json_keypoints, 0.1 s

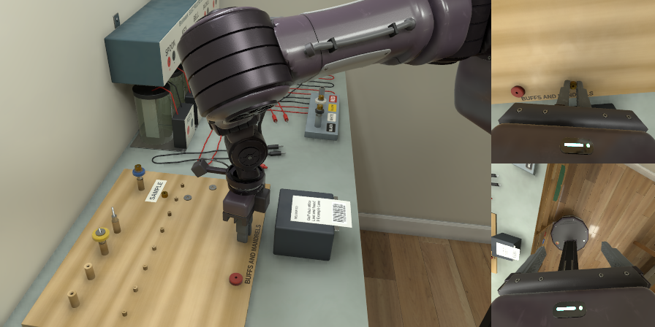R 300 -67 323, 0 0 -100, 0 -100 0, 110. L 222 436 21, 0 0 -100, 80 -60 0, 12. Base. Camera -377 631 635, 78 -25 -58, -30 -95 1
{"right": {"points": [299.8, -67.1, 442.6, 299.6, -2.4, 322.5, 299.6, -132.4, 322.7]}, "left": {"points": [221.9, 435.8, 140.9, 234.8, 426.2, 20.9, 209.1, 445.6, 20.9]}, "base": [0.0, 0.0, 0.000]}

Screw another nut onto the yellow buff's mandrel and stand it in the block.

{"right": {"points": [300.0, -67.1, 442.6, 299.9, -2.2, 322.5, 299.9, -132.2, 322.7]}, "left": {"points": [221.2, 435.1, 145.0, 229.4, 429.2, 25.0, 213.4, 441.3, 25.0]}, "base": [0.1, 0.0, 0.000]}
